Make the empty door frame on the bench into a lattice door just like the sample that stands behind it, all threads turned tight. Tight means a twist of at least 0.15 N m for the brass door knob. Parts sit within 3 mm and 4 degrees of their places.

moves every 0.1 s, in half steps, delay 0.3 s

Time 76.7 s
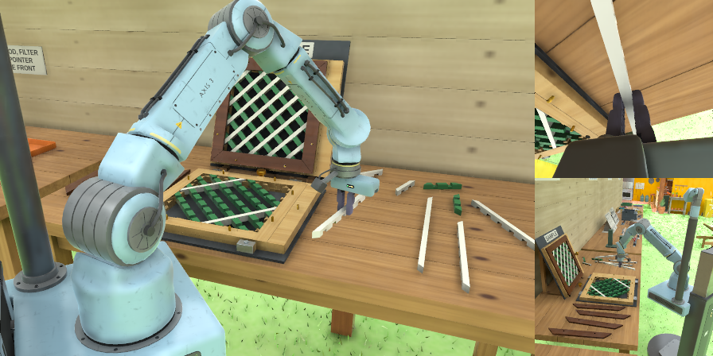C521 R538610487501600500579500439011e482504463

R380500536501526502500
R379500536501526502500
R379500538500524500500e401496514
R379500538500524500500
R389504534500524500500
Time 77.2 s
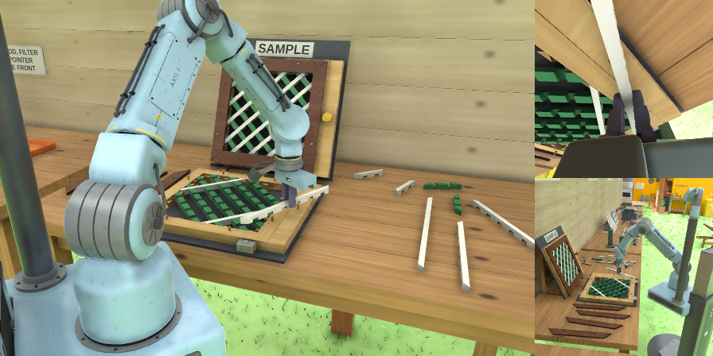C521 R505611498500600500561500421011e458500468

R402506531500522500500
R437514520501514502500
R468520511501506502500
R490518502
R496510502500500500500
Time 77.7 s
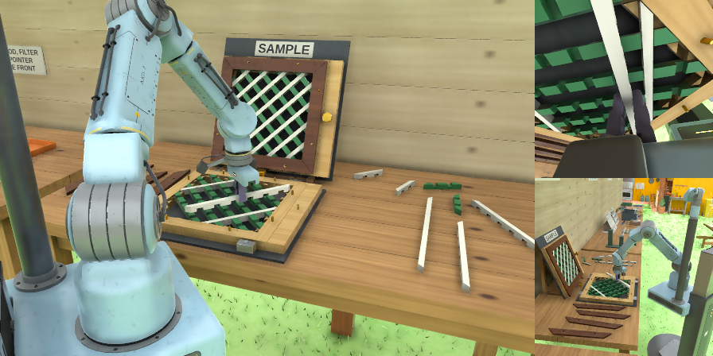C521 R479612506501600500545500411011e438500469

R500504500
hold
hold
R500500500
hold
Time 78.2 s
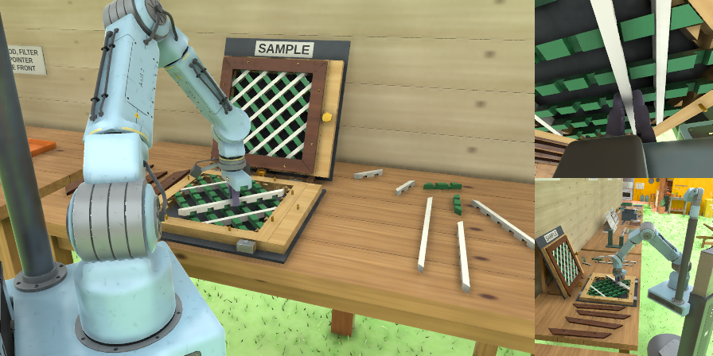C521 R477615507500600500543500410011e436502471

hold
R500508500
R500514500498502501500
R501516502
R500512500
R500510500
R502508499
R502510499
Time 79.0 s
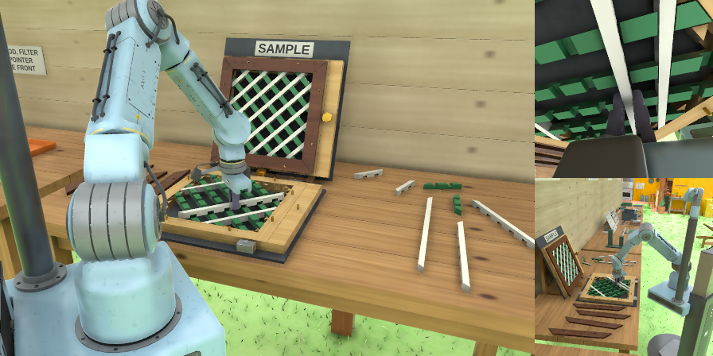C521 R477618507500600499543499410011e437504473

R502512499
R500514500
R500514500
hold
hold
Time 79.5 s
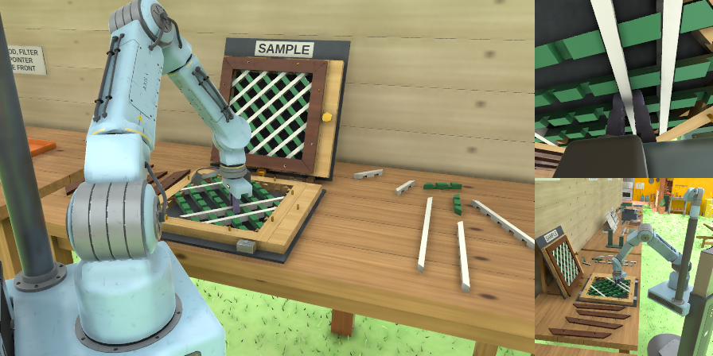C521 R477621507500600499543499410011e438506474

R497506499500500500510
R497506499500500500508
hold
R502500499
hold
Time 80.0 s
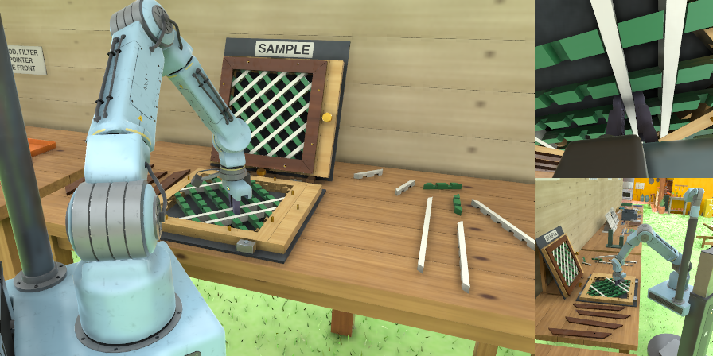C521 R477622507500600500543500410017e438506474

R499498503
R498492505
R499478503
R503464501
R516456496500496500500
R535456490500494500500e511476480
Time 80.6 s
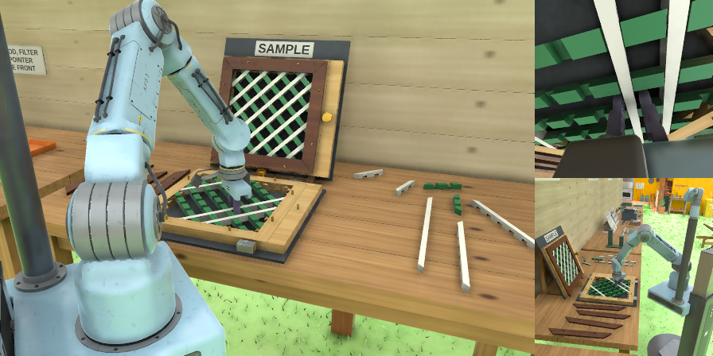C521 R477621507500600499543499410019e438506475

R570470477500488500500
R603490465500482500500
R618500461500480500500
R618500461500480500500
R615498460500480500500
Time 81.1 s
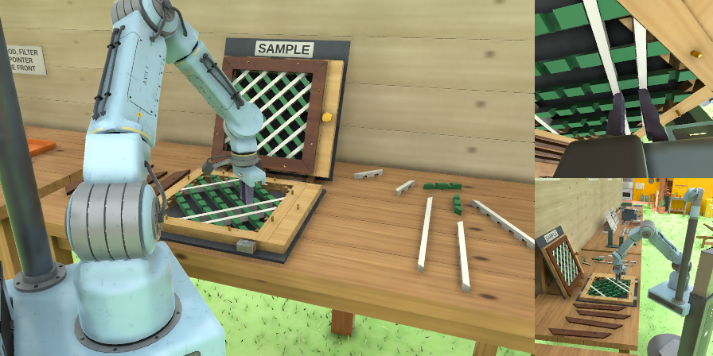C521 R491611502500600500551500414019e446500470

R617500459500480500500
R617500459500480500500e582516489
R616500461500480500500e580520488
R616500461499480498500e584520482
R617500459499480498500e586522477
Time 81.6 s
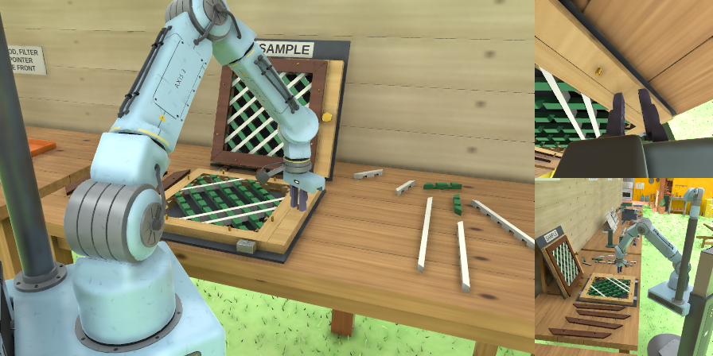C521 R523611491500600500566500425019e471502466

R615500460500482500500e585528475
R616500461500482500500e581532472
R617500459500480500500e583536469
R614500460500480500500e580540468
R615500460502480499500e578546464
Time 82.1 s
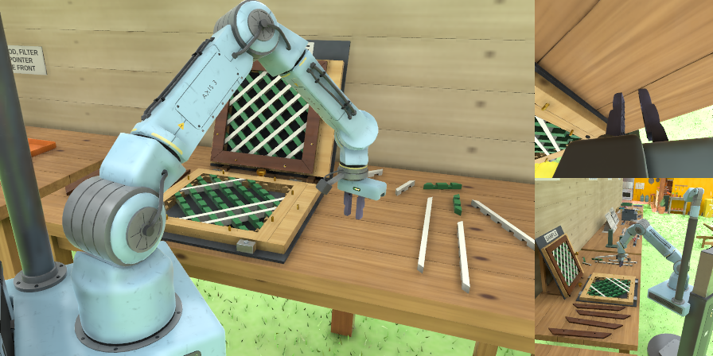C521 R555611480500600499579500439019e494509460

R618500461502480499500
R618500461500480500500
R615500460500482500500
R604506464502484499500
R589512469501484497500
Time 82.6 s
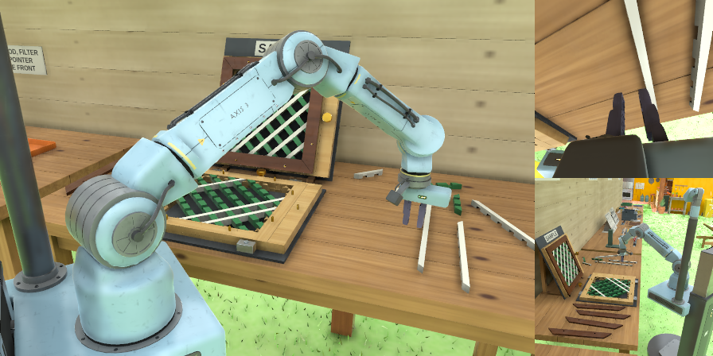C521 R586611469500600499589500455019e516523450

R561522480
R529530492500496500500
R508522499
R502512499
R500502500
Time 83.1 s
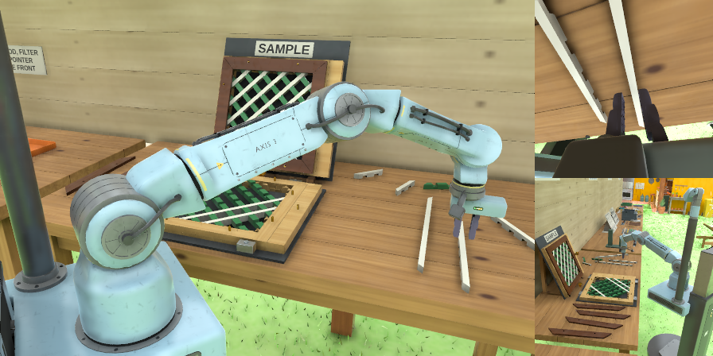C521 R606615462500600500594500465019e529540442

hold
hold
R501514502
R501530502502498499500
R501536502
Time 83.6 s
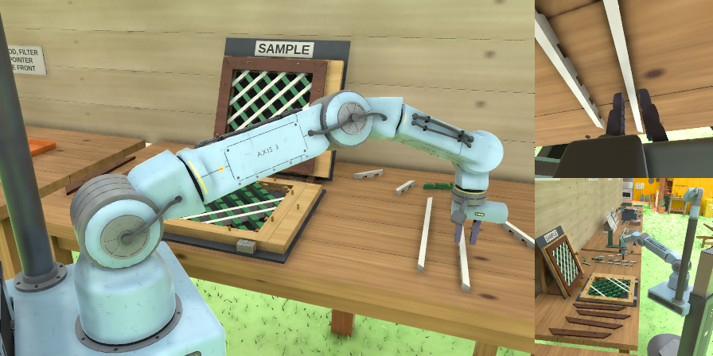C521 R606617462500600500594500466019e531543441

R500530500500500500500
R503522501
R504514500500500500481
R504506498
hold
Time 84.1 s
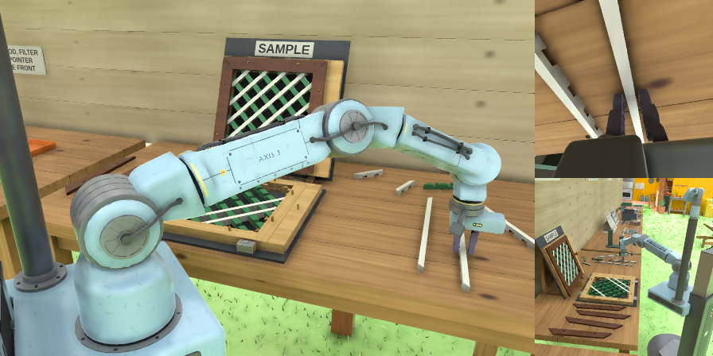C521 R607624463500600500594500466019e532548441

hold
hold
hold
R498494501
R496464502
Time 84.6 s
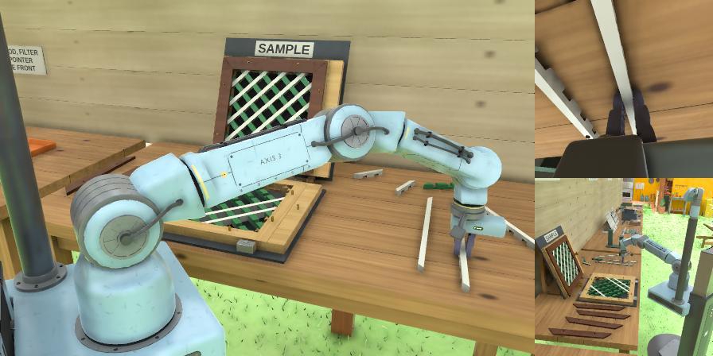C521 R607625462500600500594500467011e532549441

R488434507500502500500
R459432522500506500500
R429450537500512500500
R406468549500514500500e427412553
R394486552498516501500
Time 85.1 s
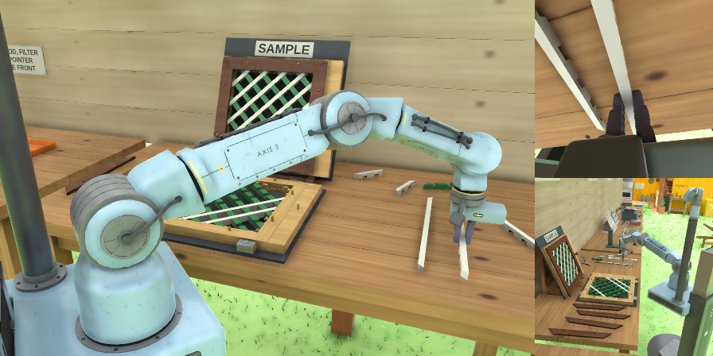C521 R605616464500600500594500465011e531543441

R389498556498516501500
R387500557500516500500
R386500559501518502500
R390500558499518503500
R390500558498516501500
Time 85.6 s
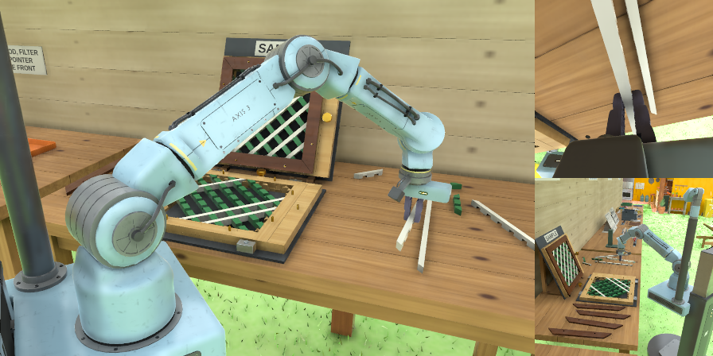C521 R578611477501600500588500452011e512522454

R387500557500516500500e415474540
R389500556500516500500
R387500557500518500500
R388500559500518500500
R387502557501516502500
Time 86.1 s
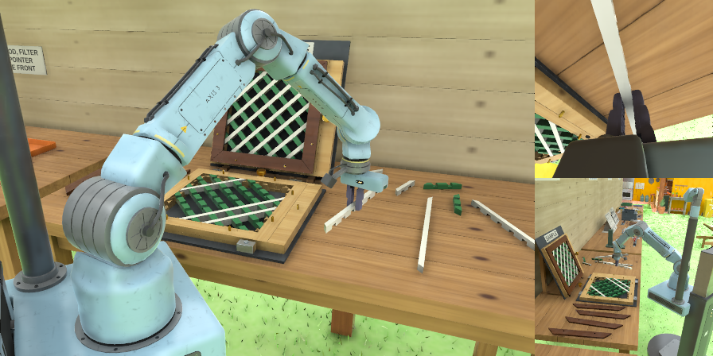C521 R548611493500600500579500438011e491511464

R389500556501516502500
R389498556500516500500
R388500559500516500500e411504525
R388502559498518501500
R389502556498518501500
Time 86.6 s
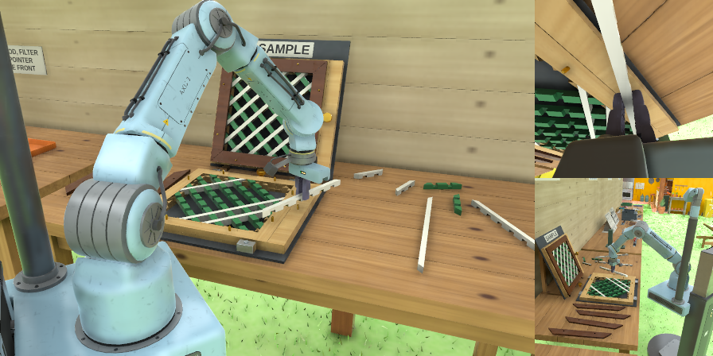C521 R515610510500600500567500426011e464507473

R387500557500516500500
R387500557502516499500
R390500558501516502500
R393502554501516502500
R402504550500516500500e430528508
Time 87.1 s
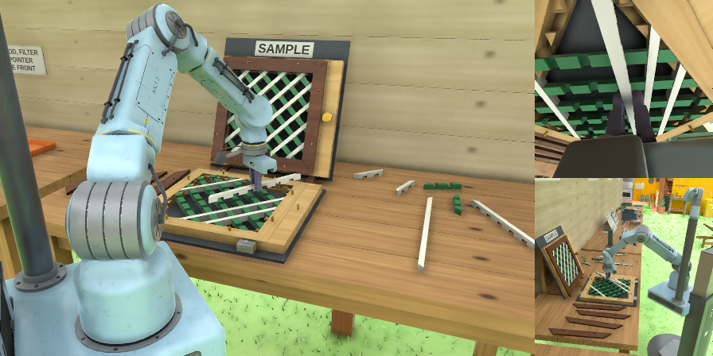C521 R484611526501600500554500416011e441510477

R431512536500510500500e449528509
R461520521501504502500
R486518508501502502500
R496510502
R500504500
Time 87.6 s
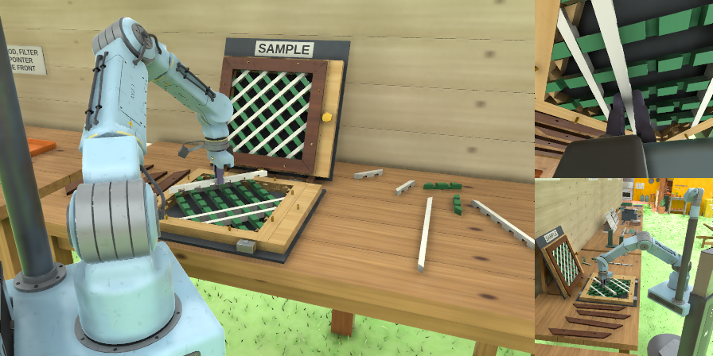C521 R463612537501600500544500410011e427515479

R502502499
R502502499
hold
hold
hold
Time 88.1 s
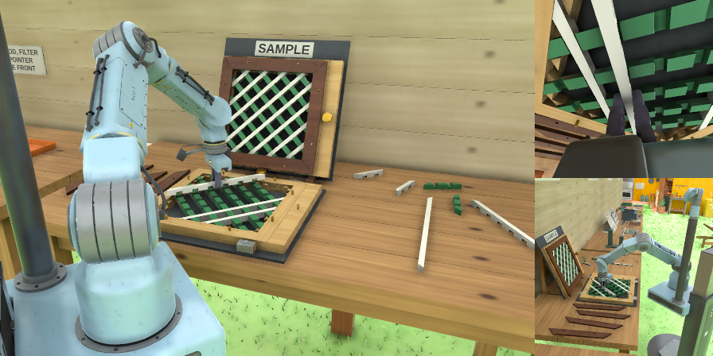C521 R462615537500600500544500410011e426517480

R499504498
R501508497499502498500
R501512497
R500512500
R500510500
R499508503
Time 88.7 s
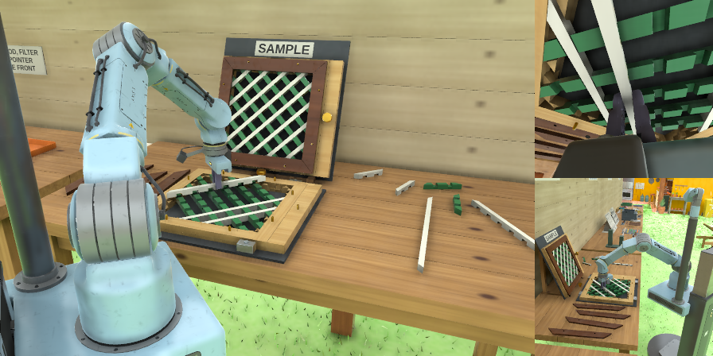C521 R463616537501600500543499410011e426518481

R498510501
R500512500
R500514500
R500514500
R500510500
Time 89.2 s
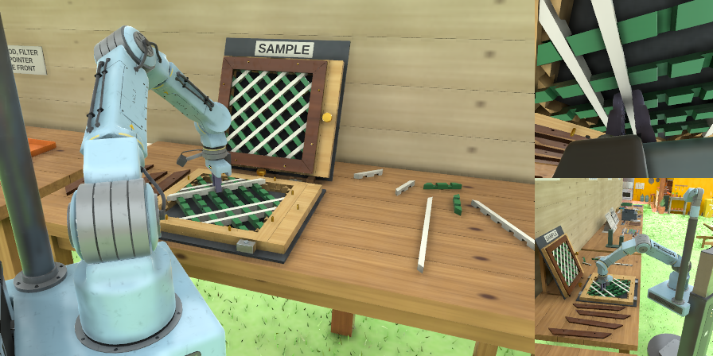C521 R462619537501600500543500410011e426520482

hold
hold
R500502500500500500510
R500502500500500500508
hold
hold
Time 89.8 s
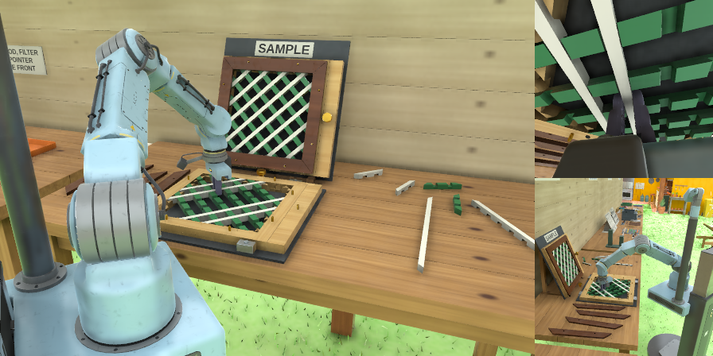C521 R462621537501600500543499410011e426521482

hold
R499498503
R497488503
R499474503
R505462496501504502500
R518456486499510503500
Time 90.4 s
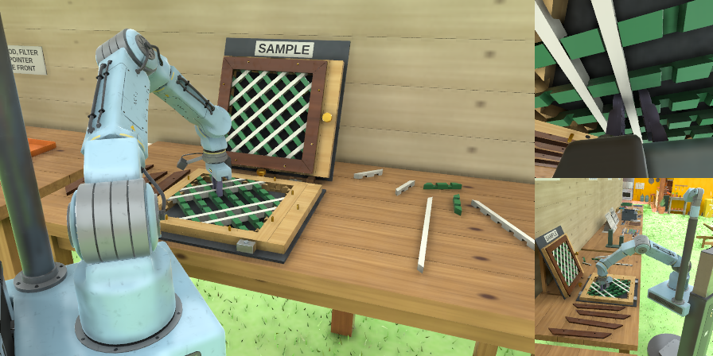C521 R462621537501600500543499410019e426521482

R539464470497522508500
R568482449497540512500
R586496435495550515500e558482497
R587500433496550517500e562486498
R587500433499550518500e569486494
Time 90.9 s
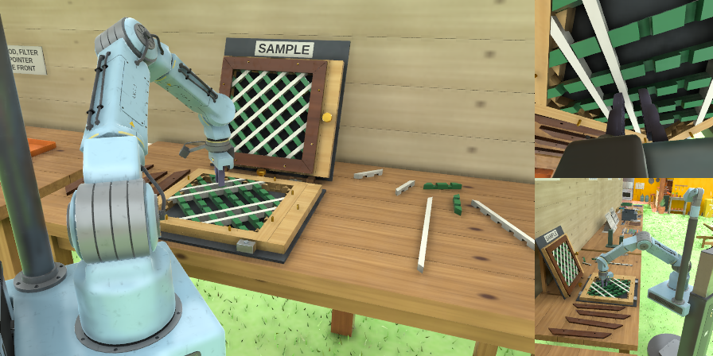C521 R466612534498600499535500406019e429515479

R591498433501552517500e575488492
R589500434501552517500e579490490
R587500435503552518500e580492488
R590498436505552517500
R592498435507552517500
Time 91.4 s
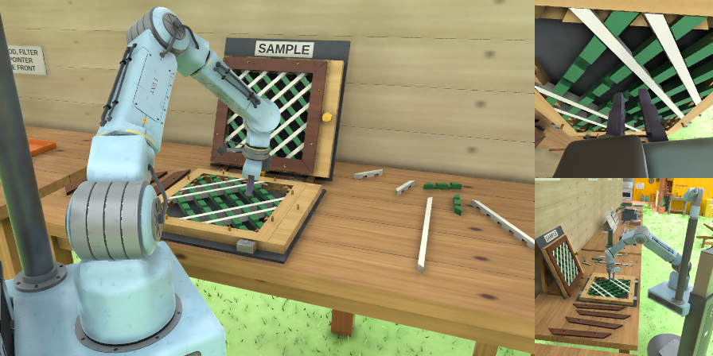C521 R492611515481598503483500401019e450510477

R589500438508550514500
R591500437510552513500
R591498437512552512500
R593498437514552512500e577508472
R591498437513550510500
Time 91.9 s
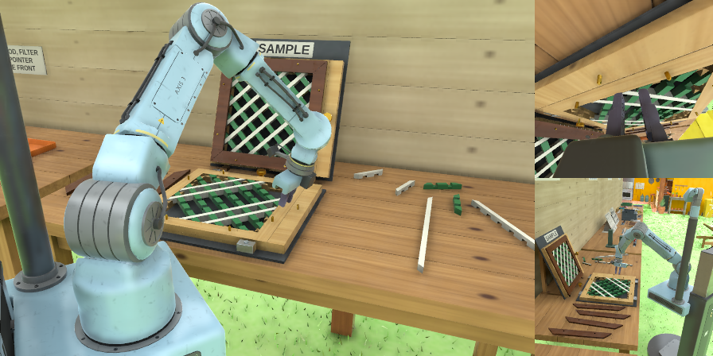C521 R516611497472594521439500421019e473509471

R593500437515552509500
R594498436516552506500
R597498437516552506500
R595498438517552504500e564520466
R595498438518552501500
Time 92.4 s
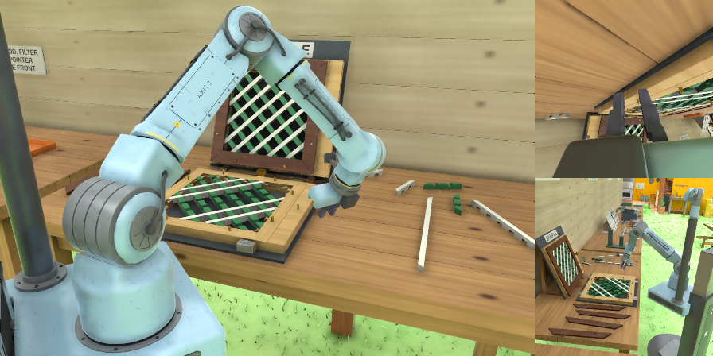C521 R541610480480587546409500459019e493511462

R594498436518552501500
R598500434517552499500
R593504439516548497500
R585508444514544496500e543534478
R566518455512536497500e534536488
